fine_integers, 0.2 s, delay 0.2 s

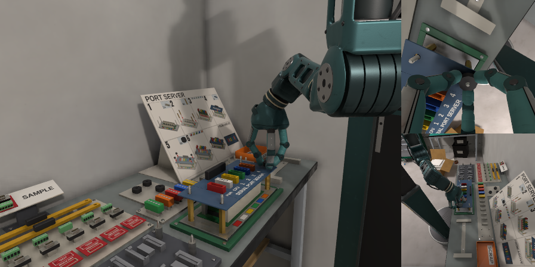R 13 -273 90, 0 1 -100, -50 87 1, 21, tips 0 -20 152, 16 9 151, -16 9 151. Base. Camera 415 270 320, -35 -91 -22, -93 37 -3
1269,-27329,9005,-8092,30295,127,2097,0,-1959,15162,1590,918,15098,-1594,920,15115,0,0,0

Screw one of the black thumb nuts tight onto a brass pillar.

1294,-27316,9041,1939,31357,10,2379,0,-2049,15156,1695,971,15101,-1700,924,15114,-3,1,-3
